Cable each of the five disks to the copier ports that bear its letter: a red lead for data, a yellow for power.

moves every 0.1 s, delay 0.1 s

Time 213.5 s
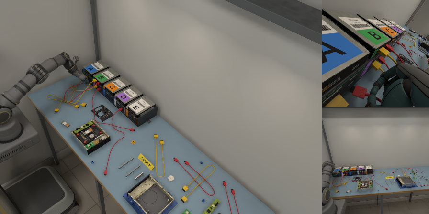C546 R401790578517596522578500438000t515529591i517540592m506537554e362720508

hold
hold
R501500499502501499500
R501501499505501498500
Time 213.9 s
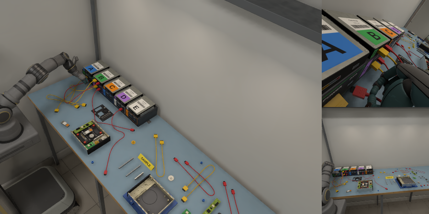C546 R401790578518596521578499438000t515529591i517540592m506537555e362720508

R501501498509503495500
R500502498511503494500
R500501499512503494500
R500501499510502495500
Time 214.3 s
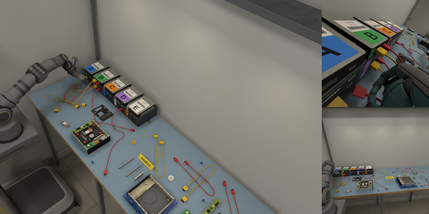C546 R401791578523593528577500436000t515529591i517540592m506537555e362718507

hold
R501500499503501498500
hold
hold
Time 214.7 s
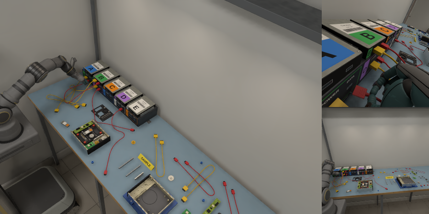C546 R401791578527590535576502435000t515529591i517540592m506537555e363716506

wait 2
R501499500i500496497
R501499501m500500501
R501499502
R502499502t500504498
